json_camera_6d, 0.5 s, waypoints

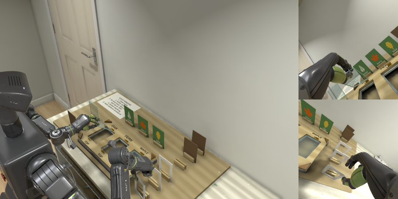R -32 329 1190, 1 82 57, 83 -33 46, 36, tips 16 21 124, 24 72 125, 6 72 125, -10 41 66, -22 39 60. L -294 137 1522, 56 14 82, -49 85 18, 0, tips 15 -40 124, 24 -53 126, 6 -53 125, -10 -43 56, -22 -41 51. Base. Camera 1977, -2 -82 -57
{"right": {"position": [-0.032, 0.329, 1.190], "rotation": [-0.562, -0.466, 0.684, 0.827, -0.326, 0.457], "gripper": 0.036, "thumb": [0.016, 0.021, 0.124], "index": [0.024, 0.072, 0.125], "middle": [0.006, 0.072, 0.125], "ring": [-0.010, 0.041, 0.066], "little": [-0.022, 0.039, 0.060]}, "left": {"position": [-0.294, 0.137, 1.522], "rotation": [0.671, 0.500, -0.547, -0.487, 0.854, 0.183], "gripper": 0.000, "thumb": [0.015, -0.040, 0.124], "index": [0.024, -0.053, 0.126], "middle": [0.006, -0.053, 0.125], "ring": [-0.010, -0.043, 0.056], "little": [-0.022, -0.041, 0.051]}, "base": [0.000, 0.000, 0.000]}

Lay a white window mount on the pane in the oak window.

{"right": {"position": [-0.033, 0.354, 1.210], "rotation": [-0.542, -0.464, 0.701, 0.840, -0.303, 0.450], "gripper": 0.019, "thumb": [0.015, 0.029, 0.124], "index": [0.024, 0.064, 0.125], "middle": [0.006, 0.062, 0.125], "ring": [-0.010, 0.041, 0.065], "little": [-0.021, 0.039, 0.060]}, "left": {"position": [-0.292, 0.147, 1.526], "rotation": [0.671, 0.501, -0.546, -0.487, 0.854, 0.184], "gripper": 0.000, "thumb": [0.016, -0.051, 0.120], "index": [0.022, -0.047, 0.124], "middle": [0.006, -0.047, 0.122], "ring": [-0.010, -0.043, 0.056], "little": [-0.022, -0.041, 0.051]}, "base": [0.000, 0.000, 0.000]}
